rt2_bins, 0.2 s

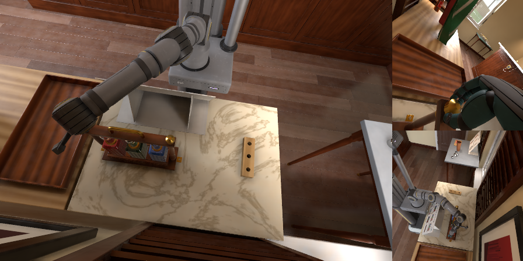R 515 -296 254, 0 0 -100, -54 -84 0, 22, tips 13 22 105, 20 56 106, 5 56 105. Base. Camera 706 44 802, -39 2 -92, -13 99 8

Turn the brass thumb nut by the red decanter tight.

0 128 128 128 128 128 152 181 128 125 128 128 131 128 128 130 128 128 128 128
